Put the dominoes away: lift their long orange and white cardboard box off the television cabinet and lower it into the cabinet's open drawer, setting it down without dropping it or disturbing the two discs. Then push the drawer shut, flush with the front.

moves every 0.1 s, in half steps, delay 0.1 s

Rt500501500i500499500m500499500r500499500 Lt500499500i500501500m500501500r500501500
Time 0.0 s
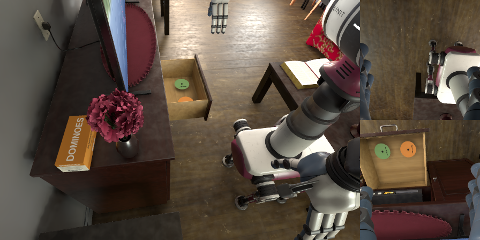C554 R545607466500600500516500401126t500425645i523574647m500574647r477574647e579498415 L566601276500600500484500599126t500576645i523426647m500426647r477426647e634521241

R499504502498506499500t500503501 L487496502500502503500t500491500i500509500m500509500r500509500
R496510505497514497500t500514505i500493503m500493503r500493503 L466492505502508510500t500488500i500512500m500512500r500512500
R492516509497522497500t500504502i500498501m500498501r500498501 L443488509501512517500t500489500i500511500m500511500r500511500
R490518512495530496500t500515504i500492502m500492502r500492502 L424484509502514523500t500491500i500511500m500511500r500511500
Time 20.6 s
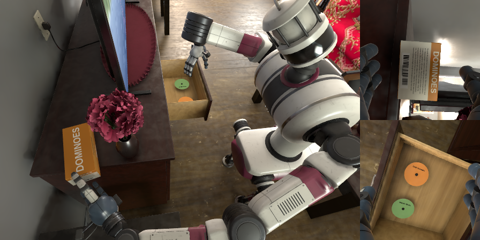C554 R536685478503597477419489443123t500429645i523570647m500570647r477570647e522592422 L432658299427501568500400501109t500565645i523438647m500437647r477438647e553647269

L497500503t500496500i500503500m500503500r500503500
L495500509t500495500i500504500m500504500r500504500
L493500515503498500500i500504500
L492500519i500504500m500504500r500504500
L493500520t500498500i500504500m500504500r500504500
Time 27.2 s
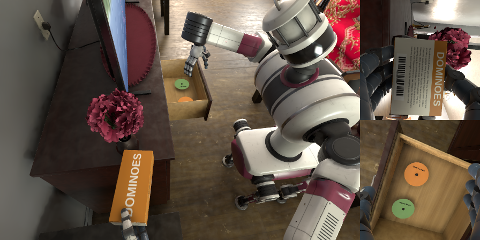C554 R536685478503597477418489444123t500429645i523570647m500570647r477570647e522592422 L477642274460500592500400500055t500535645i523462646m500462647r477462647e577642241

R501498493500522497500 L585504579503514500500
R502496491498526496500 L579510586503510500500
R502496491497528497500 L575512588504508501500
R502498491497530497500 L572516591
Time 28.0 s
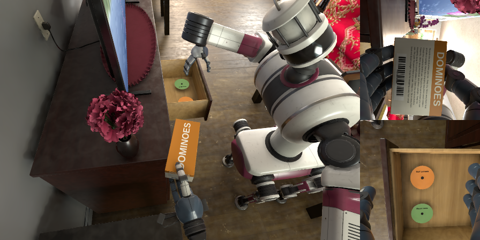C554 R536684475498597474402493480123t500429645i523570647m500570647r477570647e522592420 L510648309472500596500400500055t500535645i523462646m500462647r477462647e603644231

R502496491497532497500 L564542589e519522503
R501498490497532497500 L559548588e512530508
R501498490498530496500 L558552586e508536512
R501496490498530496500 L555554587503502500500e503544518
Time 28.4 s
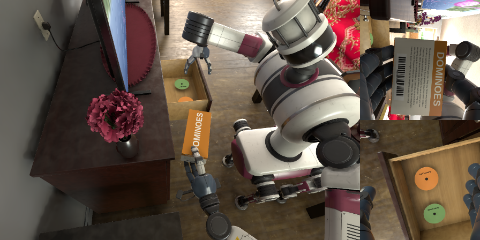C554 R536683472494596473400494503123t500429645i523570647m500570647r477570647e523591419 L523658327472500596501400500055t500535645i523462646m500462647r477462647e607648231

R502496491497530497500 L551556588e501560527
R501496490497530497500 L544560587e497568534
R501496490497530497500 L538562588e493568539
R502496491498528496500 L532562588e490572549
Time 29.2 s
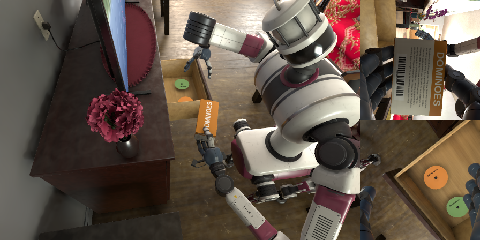C554 R536682469487596474410500543123t500429645i523570647m500570647r477570647e524589416 L538684365474499597501400499055t500535645i523462646m500462647r477462647e603674248

L491544603503508500500e448548579
L485536606503508500500e441540584
L481530608501510498500e440534588
L476524608501512498500e441526594
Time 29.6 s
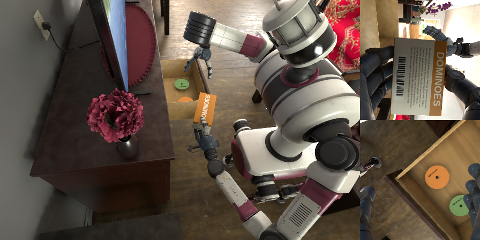C554 R537682469487596474411500546123t500429645i523570647m500570647r477570647e524589416 L537694388479498598501400499055t500535645i523462646m500462647r477462647e592684264

L476520608501512498500e444518599
L473516608501512498500e446512603
L472514610501512498500e450506610
L469510610501514498500e454498616
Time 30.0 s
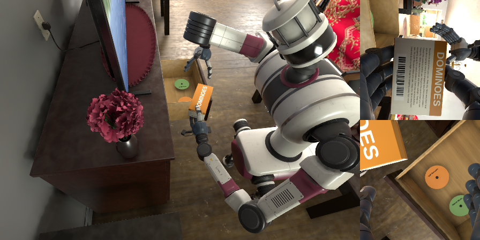C554 R537682469487596474411500546123t500429645i523570647m500570647r477570647e524589416 L532699411488498599501400498055t500535645i523462646m500462647r477462646e579688285

L470506609500514500500e459490618
L472504597500512500500e467484612
L474502586501510498500e475480603
L480498567501508498500e482478585
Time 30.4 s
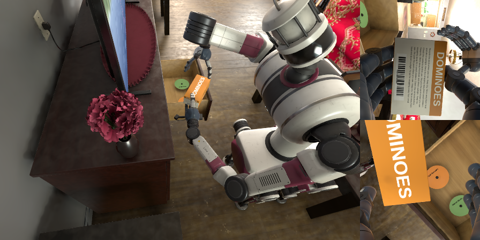C554 R537682469487596474411500546123t500429645i523570647m500570647r477570647e524589416 L527701434499499600501400499055t500535645i523462646m500462647r477462647e570687310

L485498548501506498500e489482565
L492498525e494490534
L498498509e499498510
Le503500500
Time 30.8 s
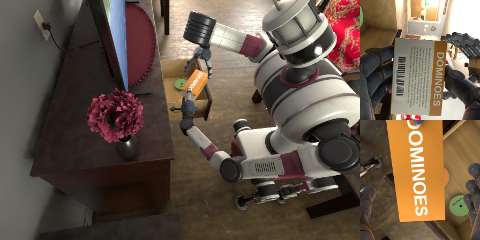C554 R537682469487596474411500546123t500429645i523570647m500570647r477570647e524590416 L524702445504499600501400499055t500535645i523462646m500462647r477462647e567683324

R501498498
L500498500503500497500
hold
hold
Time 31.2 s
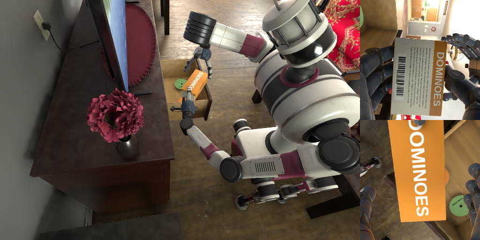C554 R537682469487596474411500546123t500429645i523570647m500570647r477570647e524589416 L523702445503499600501400499055t500535645i523462646m500462647r477462647e567683324

R498516496t500505500i500495500m500495500r500495500 L501496498501500498500
R495534490502500501500
R493542489i500495500m500495500r500495500 L500498500503500497500
R495538490t500503500i500496500m500496500r500496500
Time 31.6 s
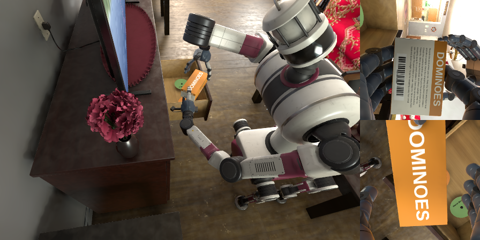C554 R536686468487596474411500546116t500432645i523566647m500566647r477566647e523591416 L523702445503499600500400499055t500535645i523462646m500462647r477462647e567683324

R498534490i500495500m500495500r500495500
R497532492t500502500
R497528492t500503500i500496500m500496500r500496500
R497526492499500502500t500503499i500495500m500495500r500495500
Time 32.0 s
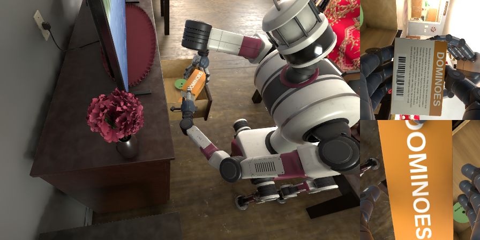C554 R535693466487596475411500546108t500435646i523561647m500561647r477561647e522596416 L523702445503499600500400499055t500535645i523462646m500462647r477462647e567683324

R498522493t500503499
R498520496t500503500i500495500m500495500r500495500
R498514496t500504500i500495500m500495500r500495500
R498512496t500504500i500495500m500495500r500495500
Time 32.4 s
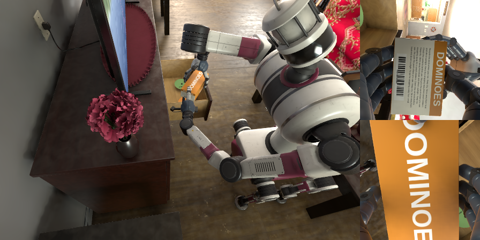C554 R534698464486596474411500546100t500438645i523556647m500556647r477556647e521599416 L523702445503499600500400499055t500535645i523462646m500462647r477462647e567683324

R498508499t500505500i500495500m500495500r500495500
R498506499t500504500i500495500m500495500r500495500
Rt500504500i500495500m500495500r500495500
Rt500505500i500499500m500495500r500495500
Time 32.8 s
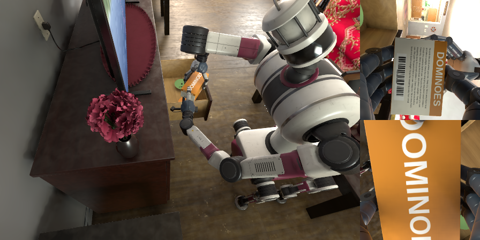C554 R534700464486596474411499546090t500443645i523551647m500550647r477550647e520601416 L523702445503499600500400499055t500535645i523462646m500462646r477462646e567683324

Rt500501500m500499500r500499500
Rt500512500i500494500m500494500r500494500
Rt500524499i500487500m500488500r500488500
Rt500533497i500482499m500483499r500483499
Rm500482499r500482499
Rt500532497i500480499m500480499r500480499
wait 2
L501500498500500500500t500485497i500509499m500509499r500509499
L500500497t500499500i500501500m500501500r500501500
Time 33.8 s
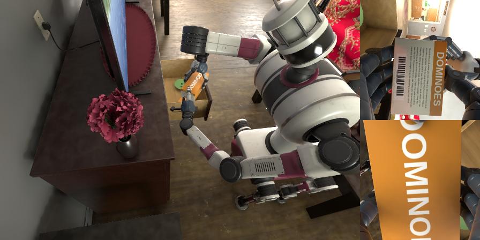C554 R534700464486596474411499546084t500447645i523548647m500548647r477548647e520601416 L523702445503499600499400499055t500535645i523462646m500462646r477462646e567683324

Lt500501500i500499500m500499500r500499500
L500500494t500502500i500498500m500497500r500497500
L500500484t500503500i500497500m500497500r500497500
L502502473t500510500i500492500m500493500r500493500
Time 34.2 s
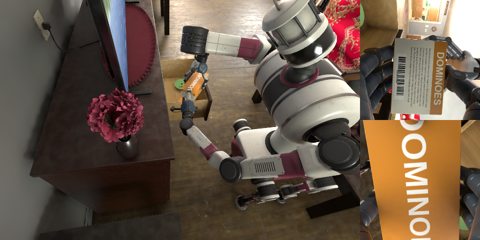C554 R534701464486596474411499546083t500447645i523548647m500547647r477547647e520601416 L523702444503500600499400500060t500537645i523460646m500460647r477460647e567683323

L507504458500498500500t500518500i500483500m500485500r500485500
R500498503 L513506442502498501500t500515500i500487500m500488500r500488500
R495500512 L523510425503496500500i500494500m500494500r500494500
R489504522502502501500 L532512414503492500500
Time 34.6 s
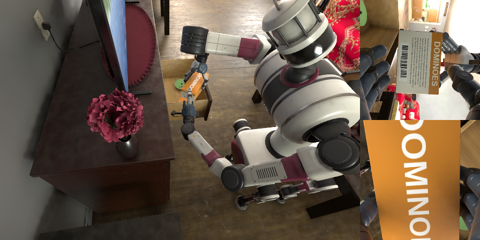C554 R534701464486596474411500546083t500447645i523548647m500547647r477547647e520601416 L525702436502499600500400499085t500550645i523447647m500448647r477448647e569685314

R483508535502504501500 L541510406503490500500
R477512546500504500500 L543504400503488500500i500501500
R469520558500504500500 L540496398503486500500
R465526565500506500500 L535488398503484500500
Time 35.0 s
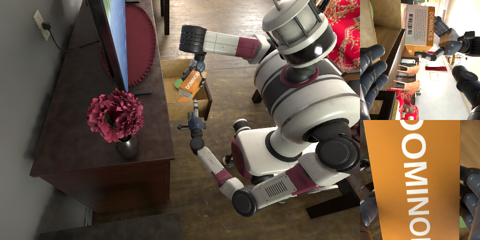C554 R530703471486596475412499548083t500447645i523548647m500547647r477547647e519604422 L532704416494498600499400498089t500554645i523446647m500447647r477447647e579691293

R461534570502508501500 L521478408502486501500e553492411
R461542570502508501500 L511472420500486500500e535480422
R458554564502508501500 L502470436500488500500
R459560557502510501500 L498472453499492502500
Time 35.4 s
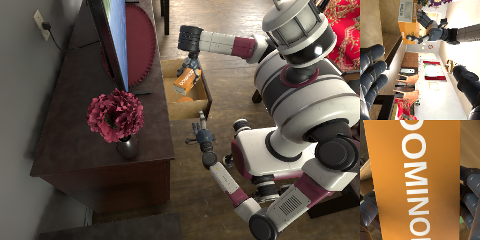C554 R522711485485596475414500552083t500447645i523548647m500547647r477547647e518611435 L537700396483499599500400499090t500554645i523446647m500447647r477447647e590689273

R457568544502510501500 L495484475500496500500
R456574533502510501500 L498494490
R454576523502510501500
R449574517502508501500
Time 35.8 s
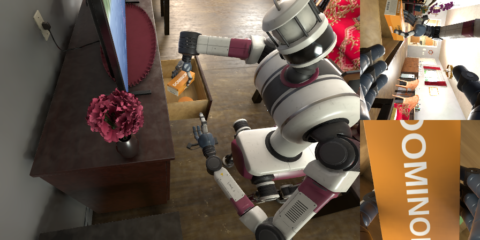C554 R513726495483596476418500557083t500447645i523548647m500547647r477547647e519624445 L537697390479499598500400499090t500554645i523446647m500447647r477447647e592686267

R444574513502508501500
R444574510500508503500
R445572508500506503500
R451568508502504501500 L500500500
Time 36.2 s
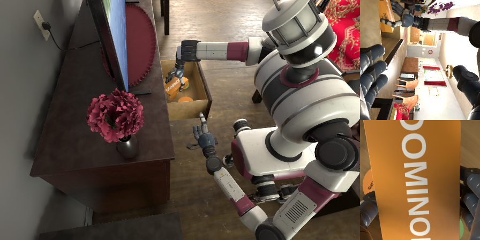C554 R502743498482596477421500562083t500447645i523548647m500547647r477547647e522637450 L537696390479499598500400499090t500554645i523446647m500447647r477447647e592686267

R459562505502504501500
R468554504
R476544500500502503500
R484532500
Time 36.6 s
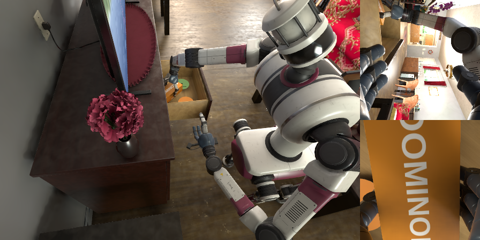C554 R493757500482596478423500564083t500447645i523548647m500547647r477547647e528650456 L537697390479499598500400499090t500554645i523446647m500447647r477447647e592686267

R490516499
R497504500
hold
hold
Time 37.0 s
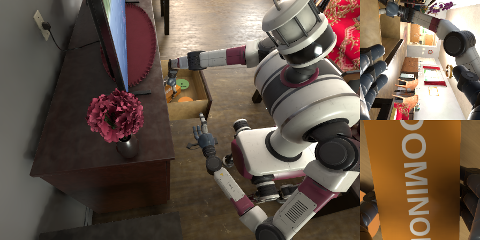C554 R491761500481596478423500564083t500447645i523548647m500547647r477547647e532655459 L537697390479499598500400499090t500554645i523446647m500447647r477447647e592686267

hold
hold
R500496500
R500494500
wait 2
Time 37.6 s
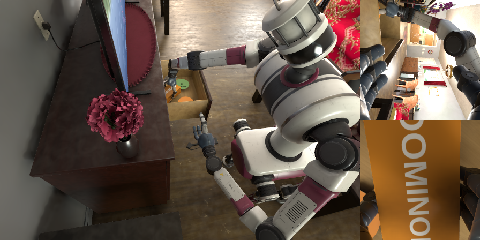C554 R491761500481596478423499564083t500447645i523548647m500547647r477547647e532655458 L537697390479499598500400499090t500554645i523446647m500447647r477447647e592686267

hold
R497504500
R496512502
R496520502
R496522502500502500500
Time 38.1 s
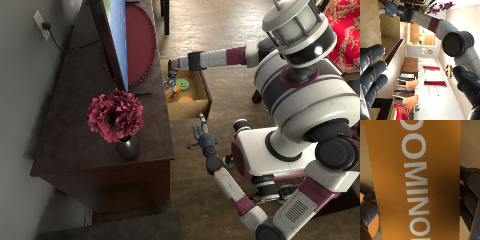C554 R490763500481596478423500564083t500447645i523548647m500547647r477547647e533657459 L537697390479499598500400499090t500554645i523446647m500447647r477447647e592686267

R497522500
R499518502
R499512502
R500508500
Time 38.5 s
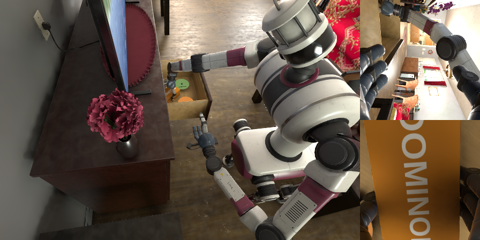C554 R490768500481596478424500565083t500447645i523548647m500547647r477547647e538662463 L537697390479499598500400499090t500554645i523446647m500447647r477447647e592686267

R500504500
R500504500
hold
hold
